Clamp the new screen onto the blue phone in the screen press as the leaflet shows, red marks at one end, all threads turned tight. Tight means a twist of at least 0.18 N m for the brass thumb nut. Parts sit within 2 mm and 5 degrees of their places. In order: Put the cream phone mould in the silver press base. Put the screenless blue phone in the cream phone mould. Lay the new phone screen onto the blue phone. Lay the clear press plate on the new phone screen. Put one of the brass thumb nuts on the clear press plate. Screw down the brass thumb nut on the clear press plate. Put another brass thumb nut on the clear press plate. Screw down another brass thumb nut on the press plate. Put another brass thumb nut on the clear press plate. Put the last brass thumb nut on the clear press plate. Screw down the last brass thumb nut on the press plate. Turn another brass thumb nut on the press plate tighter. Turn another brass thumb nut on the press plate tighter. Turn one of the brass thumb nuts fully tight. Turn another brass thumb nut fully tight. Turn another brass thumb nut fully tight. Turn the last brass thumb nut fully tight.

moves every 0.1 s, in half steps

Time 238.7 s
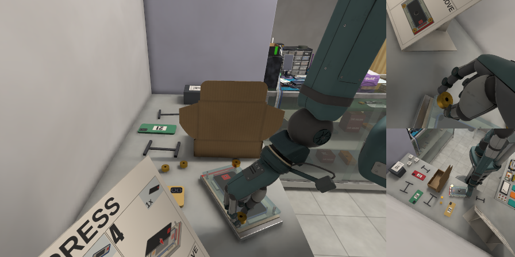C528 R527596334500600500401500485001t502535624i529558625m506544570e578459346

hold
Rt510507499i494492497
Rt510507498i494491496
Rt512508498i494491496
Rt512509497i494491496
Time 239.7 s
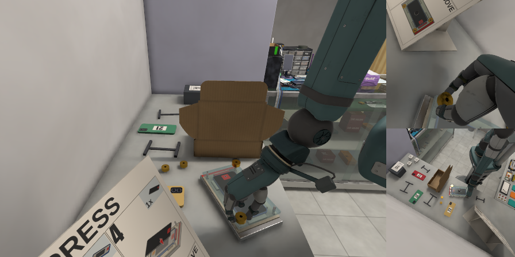C528 R527596334500600500401500485010t515529624i516564625m506544570e578459346

Rt500496500i500504500
Rt496497500i504502500
Rt490501500i510499500
Rt486505500i513495500
Rt487507500i512493500
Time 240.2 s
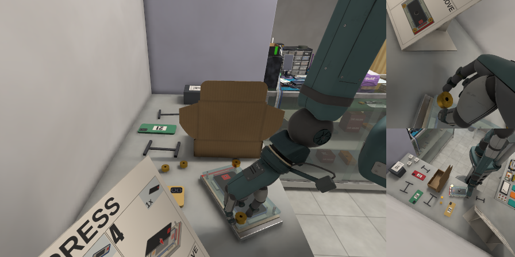C528 R527596334500600500401500485013t506527624i525566625m506544570e578459346

Rt495508500i505492499
Rt503510499i498490498
Rt509512499i494488497
Rt511508499i494490497
hold
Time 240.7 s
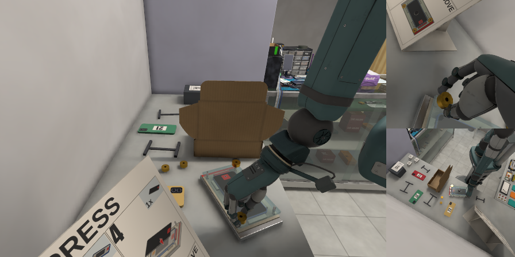C528 R527596334500600500401500485001t503535624i528559625m506544570e578459346

Rt510507499i495492497
Rt510507498i494492496
Rt511507498i493492496
Rt512508497i493491496
Rt512509497i494490496
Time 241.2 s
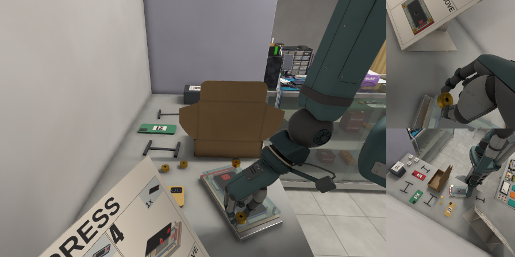C528 R527596334500600500401500485007t507531624i522562625m506544570e578459346

Ri495489496
Rt509512496
Rt504500500i497500500
Rt502497500i499502500
Rt501496500i499504500
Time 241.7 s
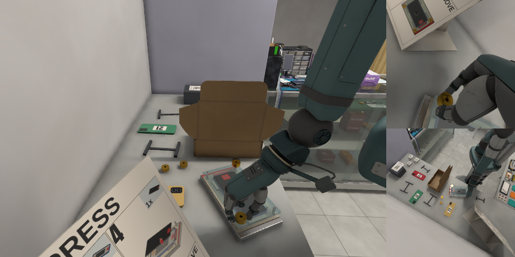C528 R527596334500600500401500485011t515528624i515565626m506544570e578459346

Rt498497499i502502499
Rt493499500i508500500
Rt487503500i512497500
Rt486507500i513494500
Rt491508500i508493500
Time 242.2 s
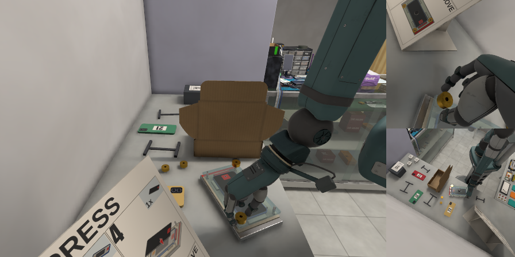C528 R527596334500600500401500485011t503528624i527565625m506544570e578459346

Rt500510500i501491499
Rt507511499i495488498
Rt510512498i494488496
Rt510507499i494491497
Rt510506499
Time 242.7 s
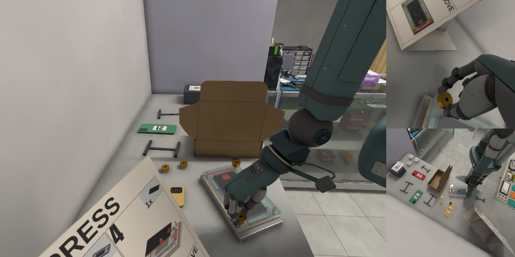C528 R527596334500600500401500485001t503535624i528558625m506544570e578459346

Rt510506498i494492496
Rt511507498i494492496
Rt512508497i494491496
Rt512509497i494490496
Rt511510497i495489496
